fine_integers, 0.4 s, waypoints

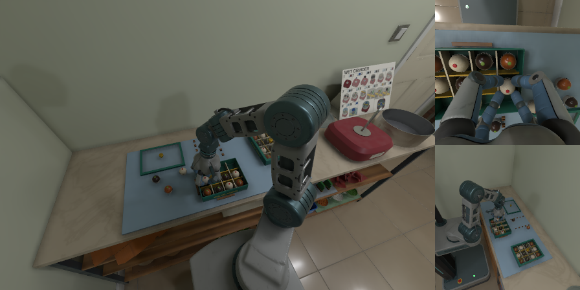R 421 75 64, -1 12 -99, 69 72 8, 28, tips 0 -23 157, 24 0 157, 0 23 158, -23 0 157. Base. Camera 17 140 705, 66 -20 -73, -29 -96 0
42139,7470,6436,-11527,-28634,-1668,2780,0,-2339,15689,2354,0,15730,0,2341,15760,-2334,0,15723,0,0,0

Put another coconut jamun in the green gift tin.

42076,7555,5690,-11551,-28666,-1672,1309,0,-2070,15587,1909,0,15568,0,1898,15586,-1997,0,15572,-1,0,-2
